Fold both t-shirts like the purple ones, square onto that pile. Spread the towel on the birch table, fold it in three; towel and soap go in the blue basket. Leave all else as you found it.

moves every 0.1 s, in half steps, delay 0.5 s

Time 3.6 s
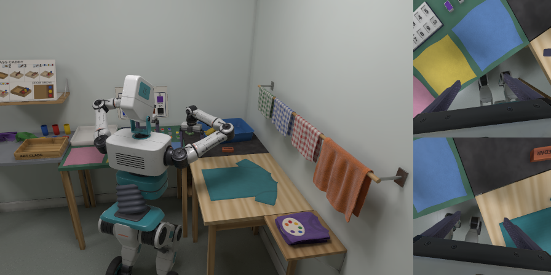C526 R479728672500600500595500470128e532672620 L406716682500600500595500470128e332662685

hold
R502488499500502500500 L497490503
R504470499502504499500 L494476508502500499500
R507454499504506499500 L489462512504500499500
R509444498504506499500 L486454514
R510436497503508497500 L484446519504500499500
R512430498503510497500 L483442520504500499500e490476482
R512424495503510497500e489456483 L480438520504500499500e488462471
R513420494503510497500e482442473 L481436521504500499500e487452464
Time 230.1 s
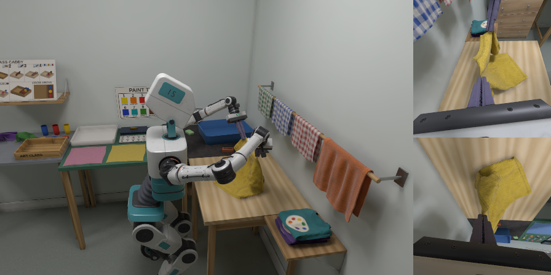C526 R575697598510578562401505510002e521664502 L564700652533574442410505456003e486691721

hold
hold
hold
hold
hold
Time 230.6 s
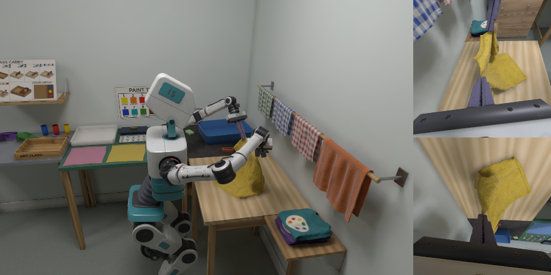C526 R575697598510578562401505510002e521664502 L564700652533574442410505456003e486691721

hold
hold
hold
hold
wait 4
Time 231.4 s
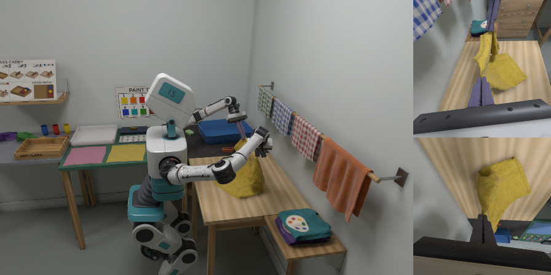C526 R575697598510578562401505510002e521664502 L564700652533574442410505456003e486691721

hold
R485482495503500500500 L485482497498504501500
R469462492504500502500 L468462493496510501500
R457450489506502500500 L458450491496514501500
R451446489507502502500 L454446489496518501500
R449440486507500502500 L450440487494520500500
R446436486507500502500 L444436487493520501500
R441432487508502503500 L441432487494522502500
R439430487508502503500e469482479 L440430488494524502500e505468490
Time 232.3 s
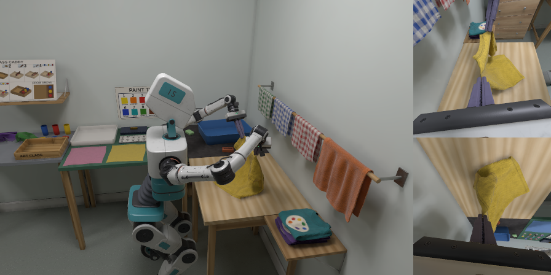C526 R572693598510577563401505510002e519664500 L561696651531574440409504459003e486690721

R437428485508500503500e468482480 L439428487493524501500
R436428486510500502500 L436428486491524502500
R439428487508502501500 L439430487491526502500
R441430487508502501500 L440430488491526502500
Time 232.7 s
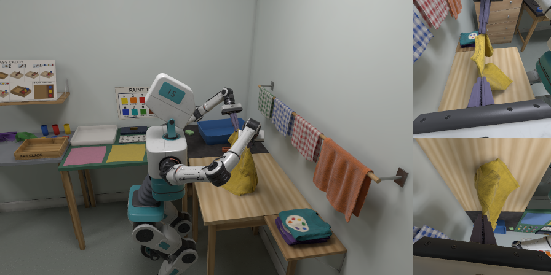C526 R561680595510573567401503512002e513662494 L550683649522571433404503472003e486686720

R443432488508502501500 L440432488493526501500
R444434487510502499500 L443434488493524501500
R447438487510500499500 L446438489491524502500
R451442489507500499500e476484494 L450442490491522502500e507468481
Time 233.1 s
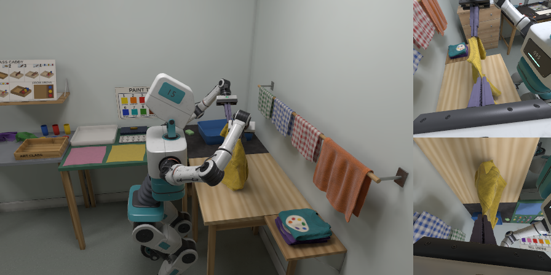C526 R547664592510569572401501513002e506658489 L536667646508568427401501489003e487679718

R457446492507502499500 L455448491493520501500e503468482
R459452492507502499500 L459454492494520500500
R467460492506500500500 L465460493496518501500
R474468494506500500500 L472466495496514501500e498478488
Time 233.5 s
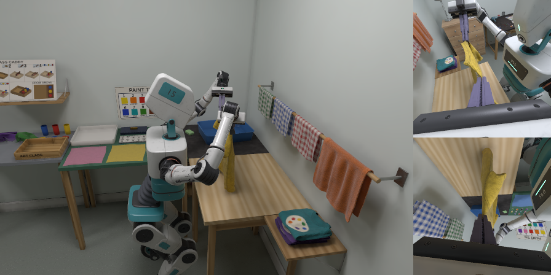C526 R534649589512564576401500515002e501656487 L523652644493563423400500508003e490672713

R485482497 L485480497e492486499
R494494500 L494494500
hold
hold
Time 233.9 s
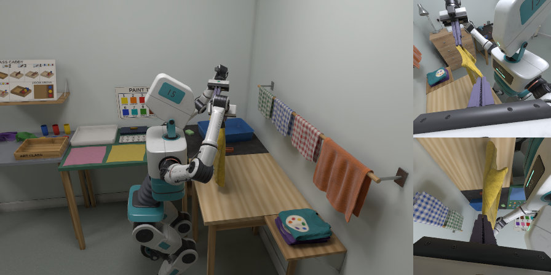C526 R524637587514559580401500517002e496653486 L513640642481559422403500524003e492666709

hold
hold
hold
hold
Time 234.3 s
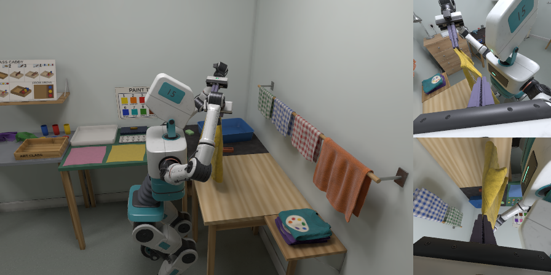C526 R520633586514557581401500517002e495652485 L509636641476558422405500530003e491662707

hold
hold
hold
hold
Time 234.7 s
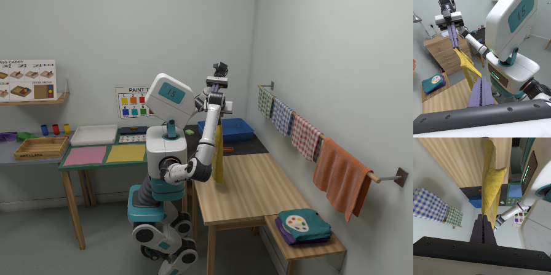C526 R520633586514557581401500517002e495652485 L509636641476558422405500530003e491662707

hold
hold
hold
hold
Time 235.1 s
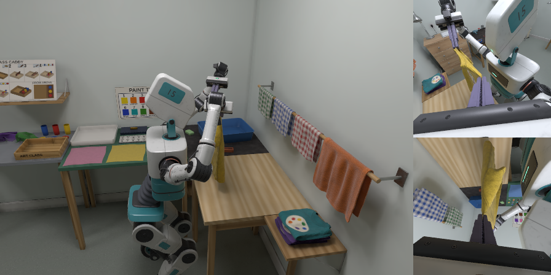C526 R520633586514557581401500517002e495652485 L509636641476558422405500530003e491662707

hold
hold
hold
hold
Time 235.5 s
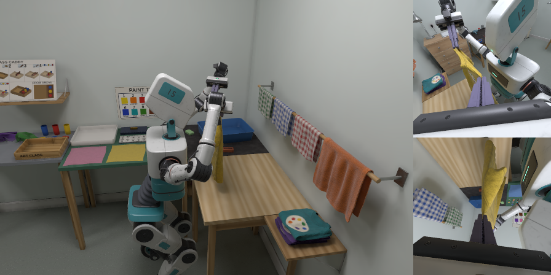C526 R520633586514557581401500517002e495652485 L509636641476558422405500530003e491662707

hold
hold
hold
hold
